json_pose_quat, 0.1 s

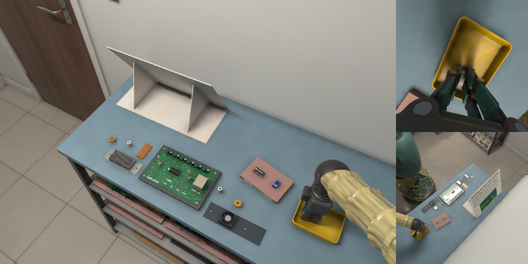R 609 -528 27, 0 0 -100, -99 13 0, 13. Base. Camera 129 -306 997, 59 15 -79, 22 -98 -3
{"arm": {"position": [0.609, -0.528, 0.027], "rotation": [0.002, 0.659, -0.752, -0.001], "gripper": 0.013}, "base": [0.000, 0.000, 0.000]}

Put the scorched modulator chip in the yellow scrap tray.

{"arm": {"gripper": 0.024}}
